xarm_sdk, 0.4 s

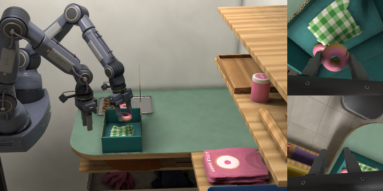R 387 -200 183, 0 0 -100, -50 87 0, 35. L 534 0 110, 18 -17 -97, 67 74 0, 54. Base. Camera 605 -1616 1000, 1 90 -44, 100 -2 -2
right.set_servo_cartesian([386.8, -199.7, 182.7, 179.8, 0.0, -150.0])
right.set_gripper_position(273)
left.set_servo_cartesian([534.0, -0.3, 109.6, -179.8, 14.1, 138.2])
left.set_gripper_position(416)
base.move(0.0, 0.0, 0.0)

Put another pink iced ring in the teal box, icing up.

left.set_servo_cartesian([535.9, 0.8, 103.9, -179.8, 14.1, 138.2])
left.set_gripper_position(406)
base.move(0.1, 0.0, 0.0)
